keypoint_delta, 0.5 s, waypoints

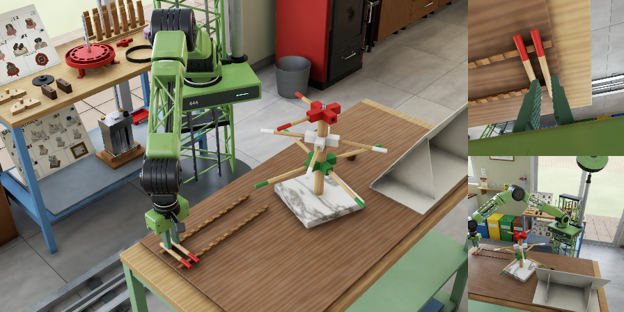R -209 1096 1125, 1 100 0, -72 1 -70, 18. Base. Camera 1972, -2 58 81, 100 4 0

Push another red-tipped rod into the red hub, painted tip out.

R501540499499500500499500500 B500500500
